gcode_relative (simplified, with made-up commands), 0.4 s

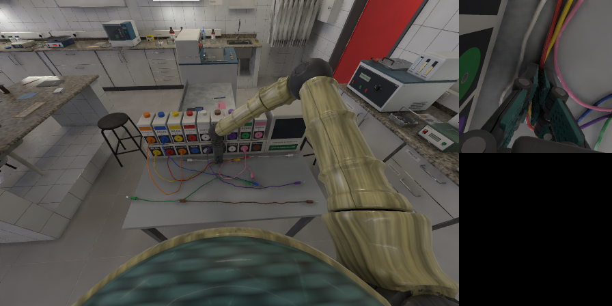R 756 21 21, 0 0 -100, -99 -15 0, 5. Camera 129 -6 777, 67 -5 -74, -7 -100 0

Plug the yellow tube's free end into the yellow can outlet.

G91 G1 X-11.3 Y36.9 Z-0.2 A0.1 B-0.4 C-0.8 S6.2
